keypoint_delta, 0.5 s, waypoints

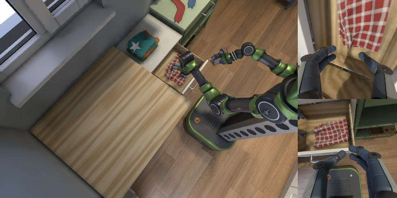R 488 1151 637, -46 81 36, 62 0 79, 7, tips 0 -13 145, 12 11 147, -12 11 147. L 238 1226 569, -31 92 24, 73 39 -56, 56, tips 0 37 146, 12 -36 147, -12 -36 146. Base. Camera 1918, 3 96 28, 100 -3 0

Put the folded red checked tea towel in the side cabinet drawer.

R498501502497500495503500502t500500500i500501500m500500500 L498501502504503496497500501t500499500i500500500m500500500 B528500500
